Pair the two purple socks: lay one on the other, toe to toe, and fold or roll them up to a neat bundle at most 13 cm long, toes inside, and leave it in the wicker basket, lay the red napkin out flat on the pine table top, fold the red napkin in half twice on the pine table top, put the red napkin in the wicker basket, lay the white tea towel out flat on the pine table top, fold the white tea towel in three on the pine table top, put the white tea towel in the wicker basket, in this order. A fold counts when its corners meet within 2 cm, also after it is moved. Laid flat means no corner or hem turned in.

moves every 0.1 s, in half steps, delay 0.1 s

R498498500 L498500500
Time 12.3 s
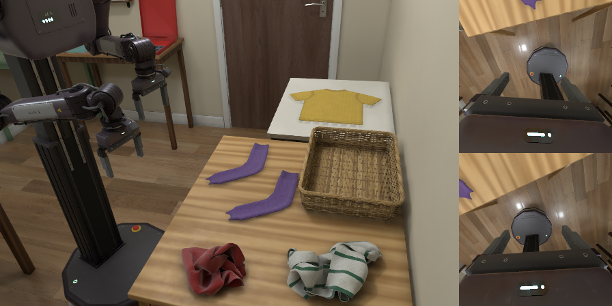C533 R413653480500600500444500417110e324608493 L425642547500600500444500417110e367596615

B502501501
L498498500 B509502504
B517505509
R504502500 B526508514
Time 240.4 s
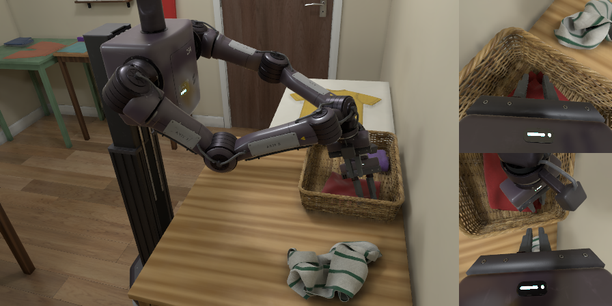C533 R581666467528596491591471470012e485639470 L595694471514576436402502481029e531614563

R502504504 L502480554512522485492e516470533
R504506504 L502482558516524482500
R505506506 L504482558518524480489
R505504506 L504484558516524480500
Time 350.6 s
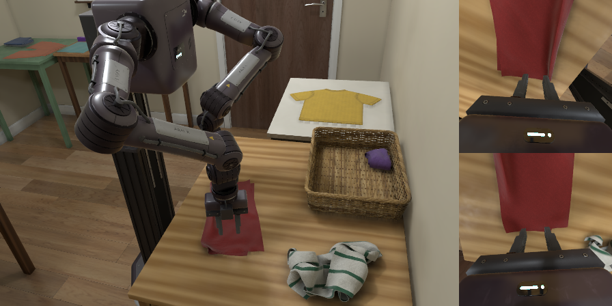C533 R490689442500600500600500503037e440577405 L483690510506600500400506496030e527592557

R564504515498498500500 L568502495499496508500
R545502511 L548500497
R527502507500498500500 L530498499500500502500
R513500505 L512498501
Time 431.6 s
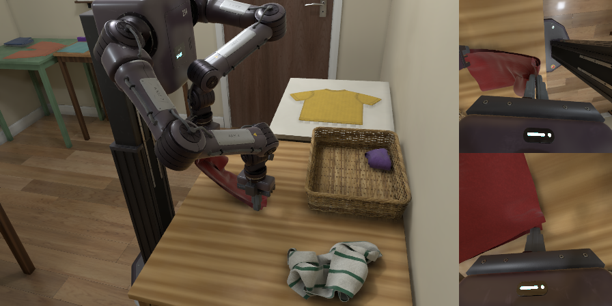C533 R509704481500600500587500451000e466606428 L467670512490599505413489548003e528574549

L519548490495500488500
L525552487493500489500
L529552485493500491500
L532552482495500494500e497528506
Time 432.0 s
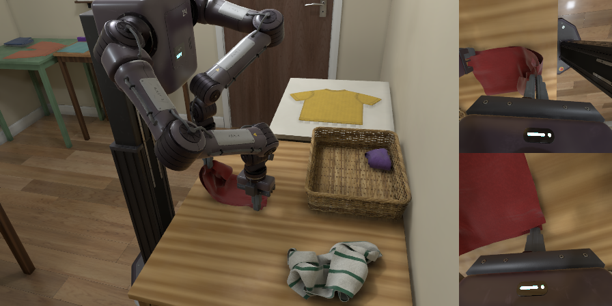C533 R509704481500600500587500451000e466606428 L472681509498600501412497548003e527578547

L536548480498500496500e498538514
L538544480
L534544482
L531542485
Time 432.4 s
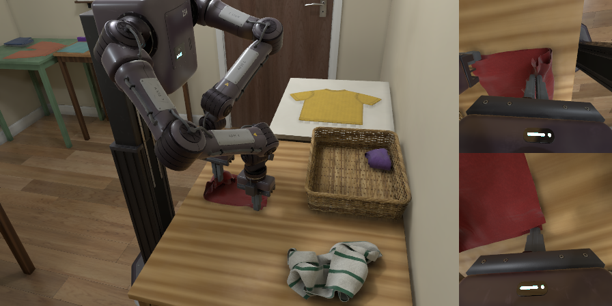C533 R509704481500600500587500451000e466606428 L480691504500600500412500548003e526585549

L527538485e495526509
L519534490e491538513
L513530495
L508526497
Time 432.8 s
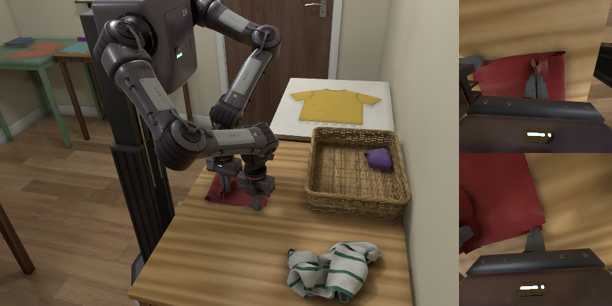C533 R509704481500600500587500451000e466606428 L485700501500600500412500548003e524591551

L504518498
L500510500500500500540
L500504502
hold
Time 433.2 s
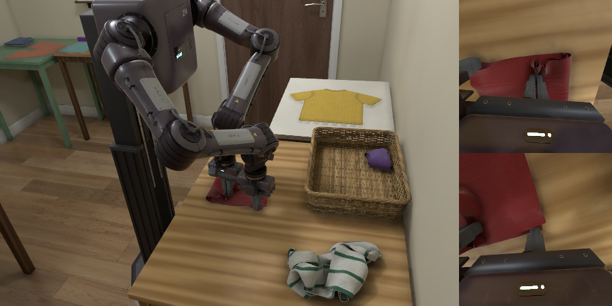C533 R509704481500600500587500451000e466606428 L486704501500600500412500548003e523593551

hold
hold
hold
L498500502
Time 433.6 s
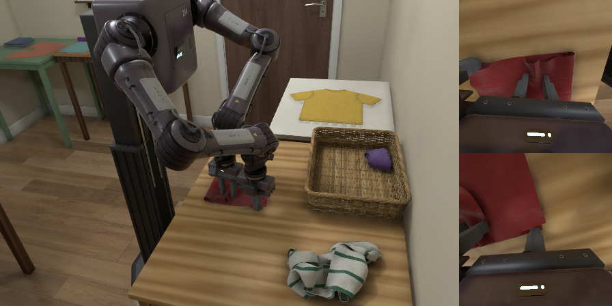C533 R509704481500600500587500451000e466606428 L486704501500600500412500548037e523593551

hold
R498502500 L498498502
R495488494 L500484502
R492470485500500500510 L502470502
R489454471 L504462502
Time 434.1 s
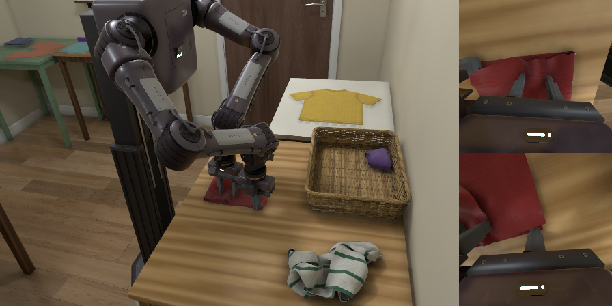C533 R509703480500600500587500451000e465605427 L486702501500600500412500548043e524593551

R484448460500500500528 L508458501
R478446448 L516458502
R476450440500498500536 L528462501500498500500
R476462444500492500500 L544472495500492500500
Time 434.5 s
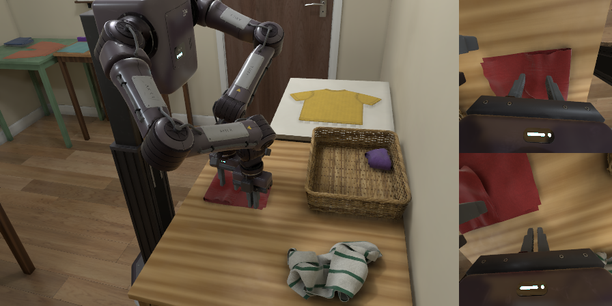C533 R506693471500600500587500451015e459599419 L489694501500600500412500548043e527588553

R479472452498484500500 L557480490500484500496e513478513
R482482462498480500500 L569490487500480500500e509484509
R485490471500478500500 L571496482500478500495e505492506
R488494481500482500500 L553500486500482500500
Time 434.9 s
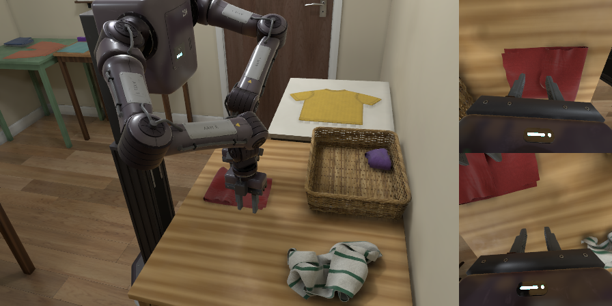C533 R501686460500600500592500461036e451592412 L501689498500600500408500539039e530583556

R491496489500490500500 L533498492500488500500
R496498496500496500500 L516498496
hold
hold
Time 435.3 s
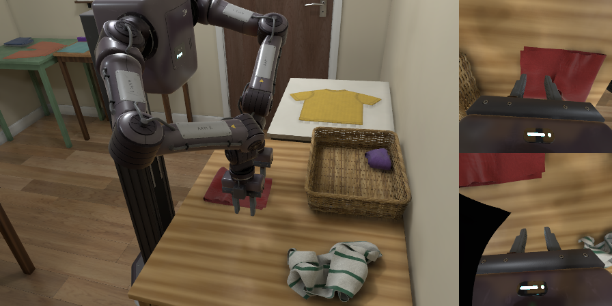C533 R500686457500600500595500469036e448590411 L510689496500600500404499530038e530583557

hold
R508502521504498500500 L508500521496500502500
R519504544508496501503 L522500540492498505503
R527506562510496501500e540514520 L534498553489496507500
